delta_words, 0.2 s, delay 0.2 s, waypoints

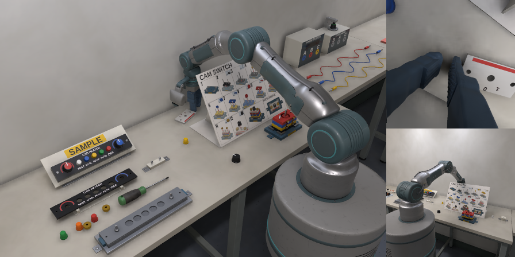R 3 940 1441, 4 100 6, -55 8 -83, 14. Base. Camera 956, 0 59 81, 100 0 0

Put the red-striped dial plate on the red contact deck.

R left 44 near 66 tipnear 1 cw 3 tipright 2 B500500500
